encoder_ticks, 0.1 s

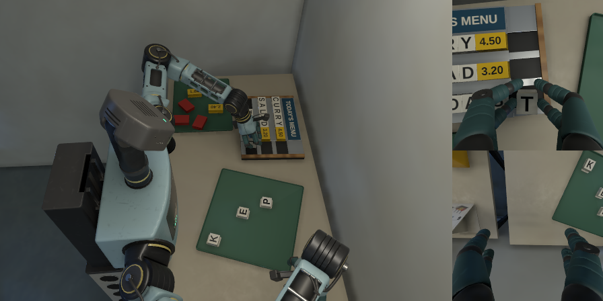R joints 121 60 -96 106 111 -106 -42, 427 -262 302, 0 0 -100, 0 100 0, 112, tips 19 -66 131, 19 66 131, -19 66 131, -19 -66 131. L joints 56 98 -74 127 74 -53 116, 412 373 68, 37 -7 -93, -16 -99 1, 15, tips 19 17 129, 19 -14 129, -19 -25 131, -19 23 131. Torso joints 682. Base. Camera 225 -491 1162, 5 60 -80, 100 -8 0
3422,2729,959,3249,3308,844,1568,112,19,-66,131,19,66,131,-19,66,131,-19,-66,131,2687,3166,1208,3494,2886,1446,3368,15,19,17,129,19,-14,129,-19,-25,131,-19,23,131,682,0,0,2048

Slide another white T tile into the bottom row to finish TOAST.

3422,2729,959,3250,3309,843,1568,112,19,-66,131,19,66,131,-19,66,131,-19,-66,131,2680,3153,1206,3493,2840,1434,3455,15,19,17,129,19,-14,128,-19,-15,128,-19,13,128,682,0,0,2048
